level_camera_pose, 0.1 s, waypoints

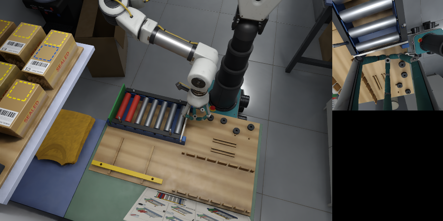R 106 907 480, 1 100 0, 88 0 48, 12, tips 0 -11 199, 10 6 199, -12 7 199. Base. Camera 1765, -1 87 49, 100 2 0
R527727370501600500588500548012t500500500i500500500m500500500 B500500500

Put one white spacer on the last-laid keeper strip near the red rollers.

R513722369500600499588500548000t500512496i484490493m518490492
